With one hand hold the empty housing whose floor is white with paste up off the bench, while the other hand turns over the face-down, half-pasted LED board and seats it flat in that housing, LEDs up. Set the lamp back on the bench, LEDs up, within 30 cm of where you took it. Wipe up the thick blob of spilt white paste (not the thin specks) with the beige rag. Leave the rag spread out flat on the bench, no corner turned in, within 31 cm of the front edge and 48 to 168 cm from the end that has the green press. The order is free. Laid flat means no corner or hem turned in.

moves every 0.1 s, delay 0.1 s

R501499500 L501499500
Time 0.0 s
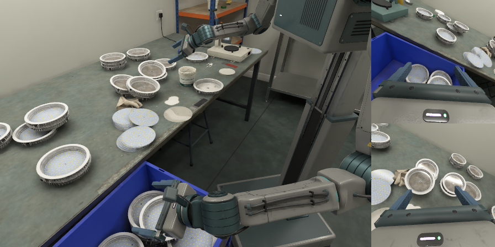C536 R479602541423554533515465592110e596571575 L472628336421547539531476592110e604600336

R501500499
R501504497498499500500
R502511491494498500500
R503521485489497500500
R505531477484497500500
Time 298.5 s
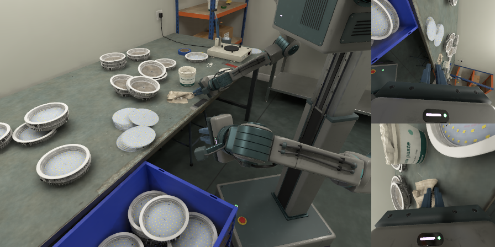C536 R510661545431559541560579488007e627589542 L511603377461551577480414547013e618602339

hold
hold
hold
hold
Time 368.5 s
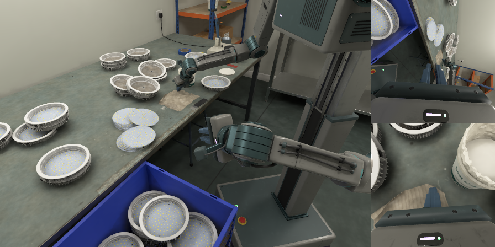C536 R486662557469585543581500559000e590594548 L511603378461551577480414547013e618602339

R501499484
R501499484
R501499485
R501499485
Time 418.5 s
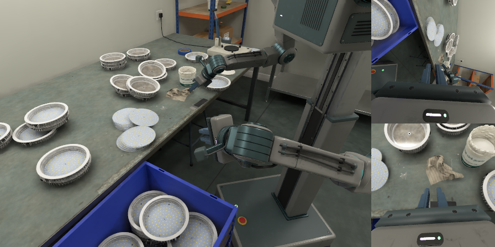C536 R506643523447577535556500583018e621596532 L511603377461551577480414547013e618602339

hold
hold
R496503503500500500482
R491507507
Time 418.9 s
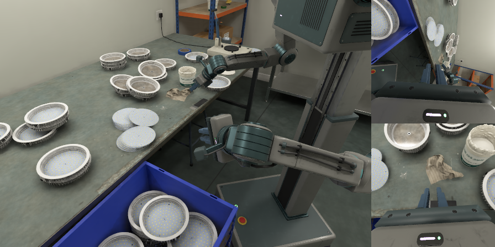C536 R506643523447577536556500583018e621597531 L511603377461551577480414547013e618602339

R482516513
R474522518
R470528520
R472529519
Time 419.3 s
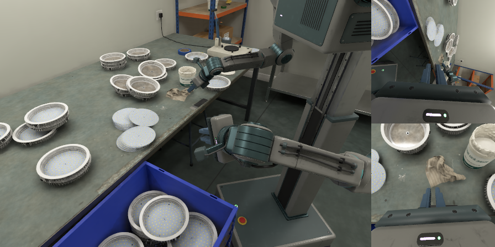C536 R501647526447577536556500583000e617597533 L511603377461551577480414547013e618602339

R480528514
R488526509
R495523504
R499521501
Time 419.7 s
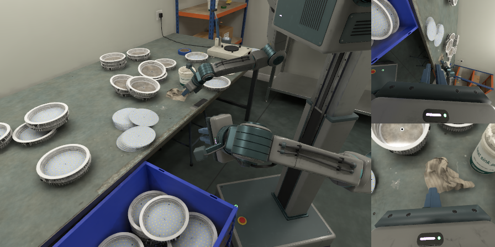C536 R493656531447577536556500583000e609599534 L510603378461551577480414547013e618602339

R501516498
R502511496
R503505492
R505502488
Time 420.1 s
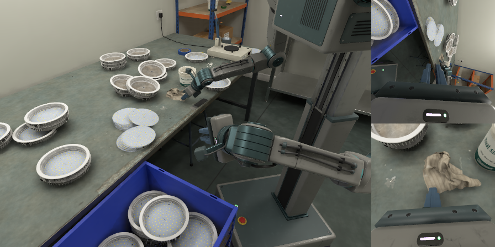C536 R493662531447577536556500583000e608600531 L511603377461551577480414547013e618602339

R507502484500500500500
R508502481
R508502480
R508502479
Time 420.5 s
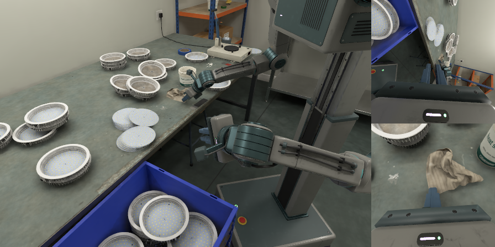C536 R494662527447576536556500583000e610602527 L511603377461551577480414547013e618602339

R508502479
R506502480
R503502480
R498502481
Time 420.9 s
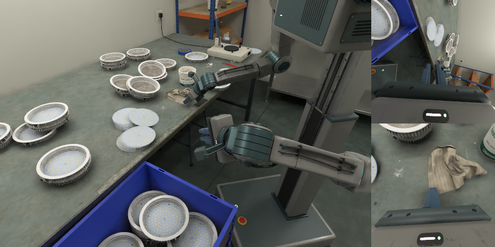C536 R496662521446576536556500583000e612603520 L511603377461551577480414547013e618602339

R494502481
R491502482
R489502482
R488502482
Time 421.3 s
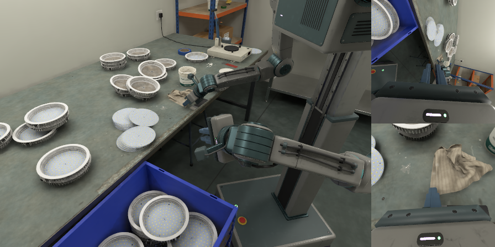C536 R495662515447576536556500583000e611605514 L511602377461551577480414547013e618602339

R487502482
R487502482
R488502483
R488502483
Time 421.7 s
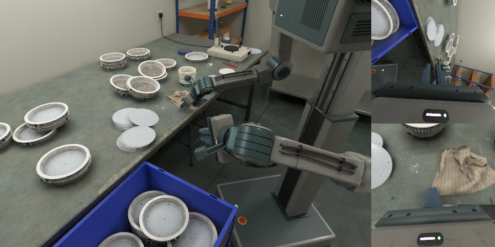C536 R491662509447576537556499583000e608607507 L511603377461551577480414547013e618602339

R490500486
R492496489
R495488493
R499479497
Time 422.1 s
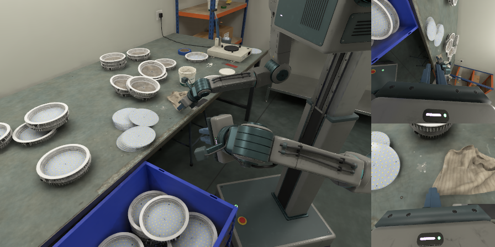C536 R488662505447577536556500583000e605608502 L511603377461551577480414547013e618602339

R506472504
R514469511
R524469519
R531470526
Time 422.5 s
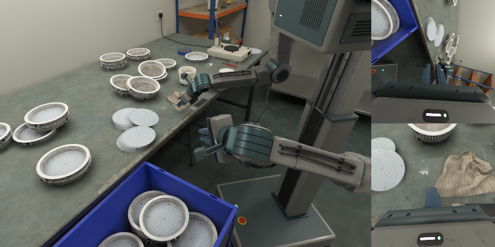C536 R488655505447577536556500583000e606607503 L511603377461551577480414547013e618602339

R537472530
R537474530
R531480525
R523485519
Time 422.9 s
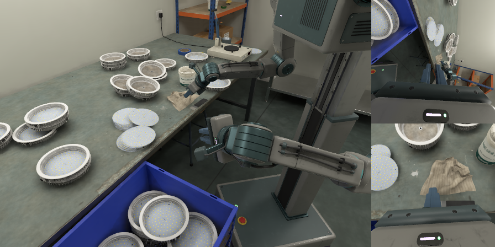C536 R500645515447577536556500583000e618602519 L511603377461551577480414547013e618602339

R513491511
hold
hold
hold
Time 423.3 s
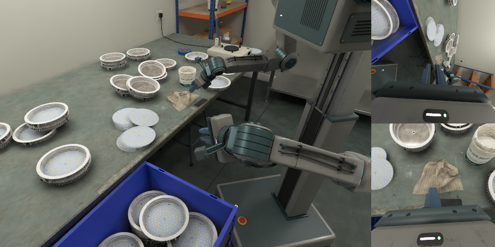C536 R504643518447577536556500583000e620600524 L511603377461551577480414547013e618602339

hold
hold
R501501506499500499532
R499504513498500497500
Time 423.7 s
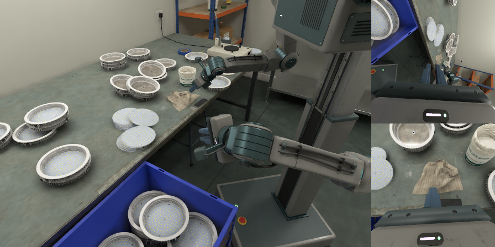C536 R504643518447577536556500583000e620600524 L511603377461551577480414547013e618602339

R497508525496500495500
R495512535494500492500
R494516543493500490500
R494518548492500488500
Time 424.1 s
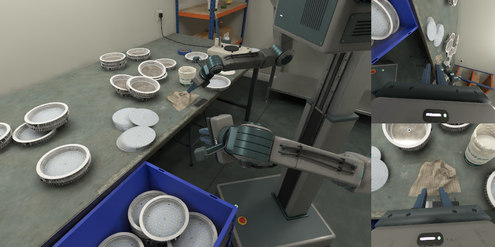C536 R503645524451580533556500583032e617597534 L511603377461551577480414547013e618602339

R494518549492500488500
R494517549492500488500
R495517543493500490500
R496517536494500492500
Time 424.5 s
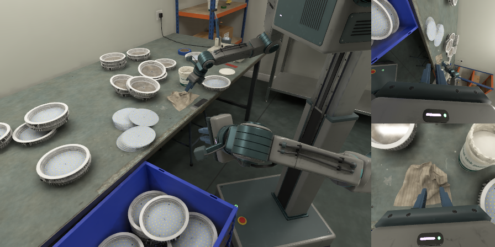C536 R501651539462589526556500583032e606588555 L511603378461551577480414547013e618602339

R497518525496500495500
R498518516497500497500
R500518508
R500517504
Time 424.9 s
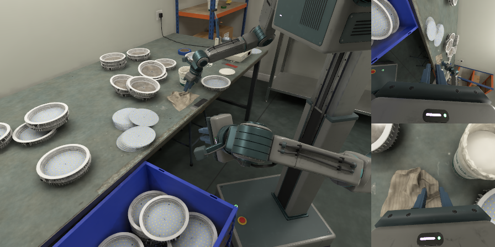C536 R499657549469593521556500583032e601583562 L511603378461551577480414547013e618602339

R501514502
R500510502
R500506501
hold
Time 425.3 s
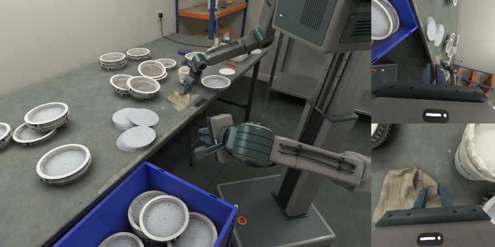C536 R499662550469593520556500583032e600585560 L511603378461551577480414547013e618602339

R501500500
hold
hold
hold
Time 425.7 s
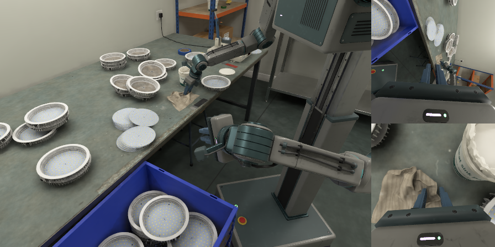C536 R499663550469593520556501583032e600585559 L511603377461551577480414547013e618602339

hold
hold
hold
R501500500501500500496
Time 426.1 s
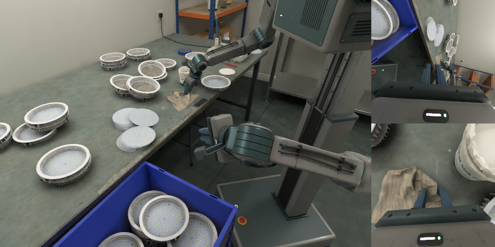C536 R499663550469593520556501583032e600585560 L511603378461551577480414547013e618602339

hold
hold
R501500500500500499496
R501500500500500499496
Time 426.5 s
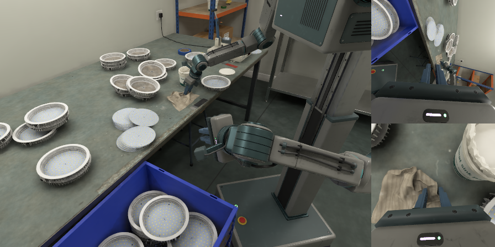C536 R499663550469593521556500583028e600586559 L511603377461551577480414547013e618602339

R501500501500500500496
R501500501500500500496
R501500501500500500496
R501500501500500500496
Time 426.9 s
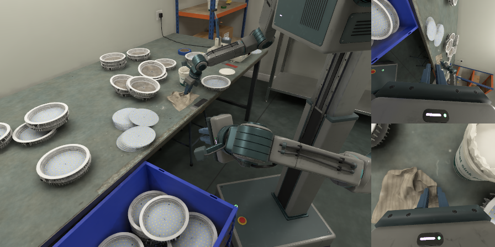C536 R499663550469593521556500583021e600586559 L511603377461551577480414547013e618602339

R501500501500500500496
R501500501501500500496
R502500501501500500496
R502500500501500500496
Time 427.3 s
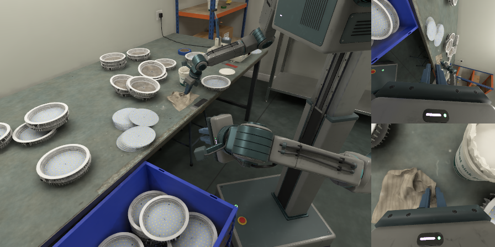C536 R499663550469593520556501583013e600585559 L511603377461551577480414547013e618602339

R502500500500500499497
R501500500500500499497
hold
R501500501500500500497
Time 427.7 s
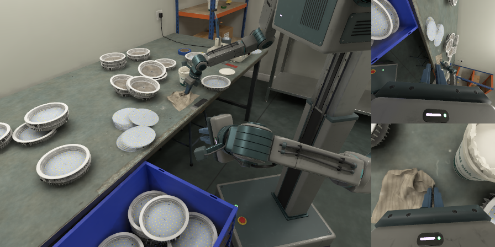C536 R499663550469593521556500583004e600586559 L511603377461551577480414547013e618602339

hold
hold
hold
hold
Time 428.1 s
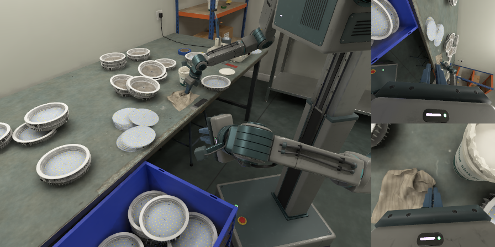C536 R499663550469593521556500583002e600586559 L511603377461551577480414547013e618602339

R501500500500500500506
hold
hold
hold
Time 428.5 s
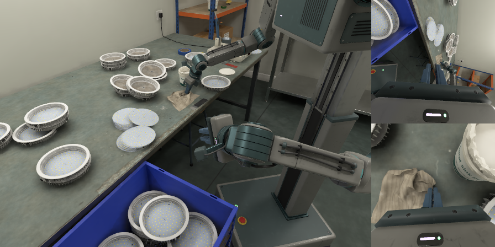C536 R499663550469593521556500583002e600585559 L511603377461551577480414547013e618602339

hold
hold
hold
R501499500
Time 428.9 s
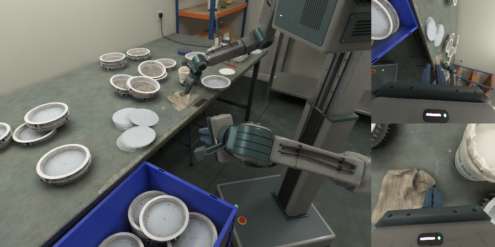C536 R499663550469593521556500583002e600585559 L511603377461551577480414547013e618602339

R501496500
R500491499
R500485498
R499480497
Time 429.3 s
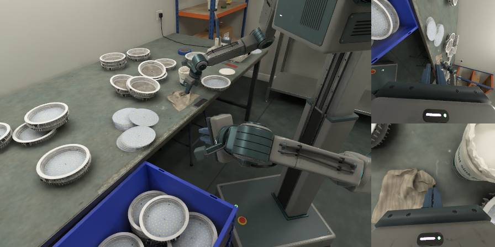C536 R499662550469593520556500583002e600585560 L511603378461551577480414547013e618602339

R498477495
R496476492501500501500
R495476490502500502500
R493477487502500503500
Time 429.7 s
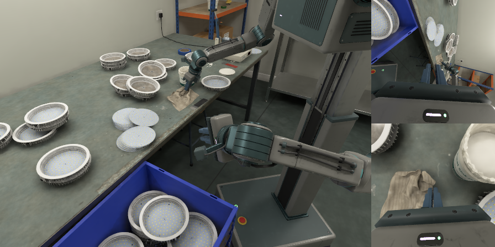C536 R498656549469593521556500583002e600583563 L511602378461551577480414547013e618602339

R491480484502501503500
R490485482502500503500
R488491480502500503500
R488497478502500503500
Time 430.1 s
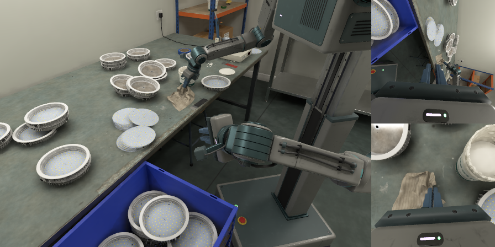C536 R495650545466591523556500583002e599585561 L511603378461551577480414547013e618602339

R487500477
R487503477502500502500
R487505477
R488508478501500502500
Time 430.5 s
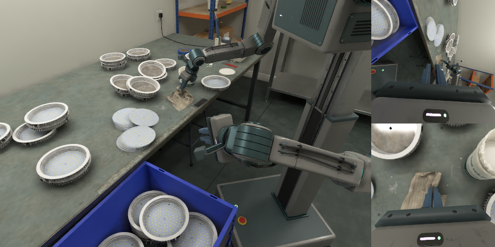C536 R491650538464590525556500583002e597592551 L511603378461551577480414547013e618602339

R489510480
R490512481
R490512482
R490513483
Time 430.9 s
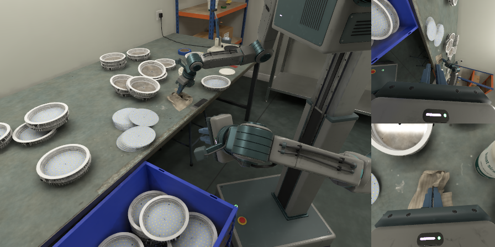C536 R487653531462589525556500583002e595598541 L511603377461551577480414547013e618602339

R491512484
R492511486
R494508488
R497505492
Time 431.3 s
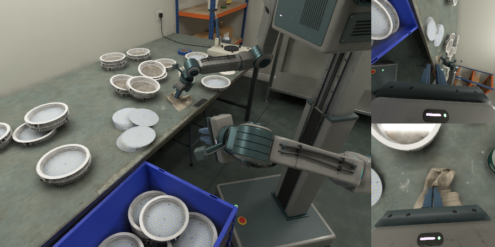C536 R484657526462589525556500583002e593602533 L511603377461551577480414547013e618602339

hold
hold
hold
hold
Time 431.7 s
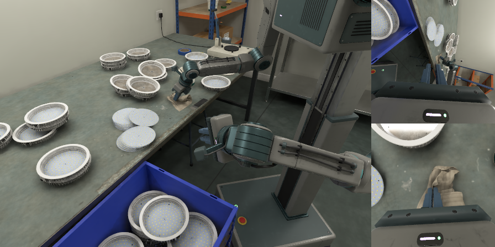C536 R483659524462589525556500583002e592603529 L511603377461551577480414547013e618602339

hold
hold
hold
hold
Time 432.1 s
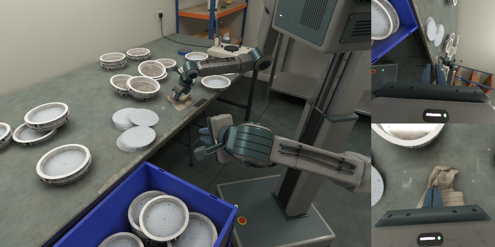C536 R483659524462589525556500583002e592603529 L511603377461551577480414547013e618602339

hold
hold
hold
hold
